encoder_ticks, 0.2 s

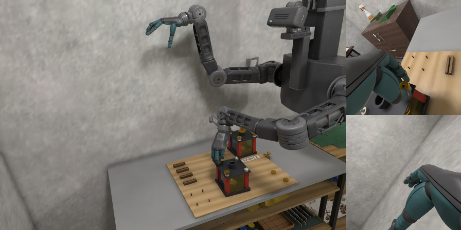R joints 88 13 -10 81 11 -94 8, 666 -286 709, 59 -6 -80, 80 -7 59, 96, tips 15 -12 123, 21 106 124, 4 106 125, -13 107 122. L joints 78 7 -94 89 48 -106 125, 515 -23 145, 0 0 -100, -72 -70 0, 16, tips 16 -31 124, 24 -61 126, 6 -64 125, -10 -40 63. Torso joints 358. Base. Camera 970 881 830, -25 -88 -39, -94 31 -10
3049,2201,1940,2969,2168,977,2137,96,15,-12,123,21,106,124,4,106,125,-13,107,122,2937,2130,975,3066,2598,838,3466,16,16,-31,124,24,-61,126,6,-64,125,-10,-40,63,358,0,0,2048

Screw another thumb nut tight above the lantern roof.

3049,2201,1940,2969,2168,977,2137,96,15,-12,123,21,106,124,4,106,125,-13,107,122,2975,2220,930,3185,2553,1005,3268,1,17,-46,119,22,-52,123,6,-53,121,-10,-40,60,358,0,0,2048
